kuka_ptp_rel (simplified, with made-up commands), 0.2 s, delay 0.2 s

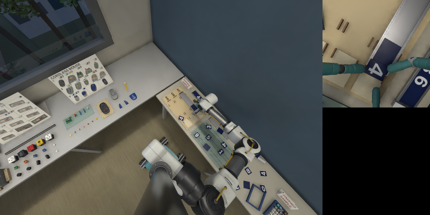R joints 70 15 -99 90 71 -70 89, 541 81 14, 1 12 -99, 99 -17 -1, 46, tips 0 -29 167, 25 14 167, -26 15 167. Torso joints 454. Base. Camera 21 34 1145, 26 25 -93, 69 -72 0

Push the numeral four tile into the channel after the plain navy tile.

PTP_REL {A1 -0.38, A2 0.08, A3 -0.04, A4 -0.34, A5 -0.14, A6 0.62, A7 -0.59}
GRIP(46.2)
